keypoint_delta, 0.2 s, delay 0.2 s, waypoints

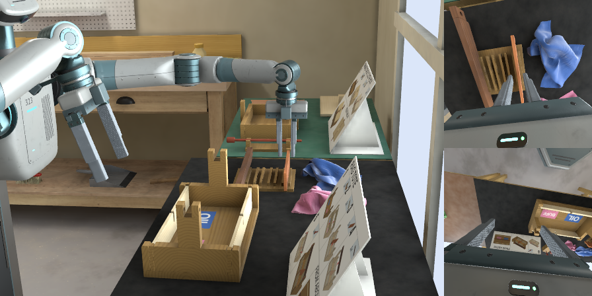R -239 413 1188, 30 95 -4, 14 0 99, 128. L 185 639 1885, 0 100 0, 99 0 -14, 29. Base. Camera 1559, -1 31 95, 100 3 0

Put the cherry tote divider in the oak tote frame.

R501500500498500501499500501 L502547500501500500501501500 B500500500
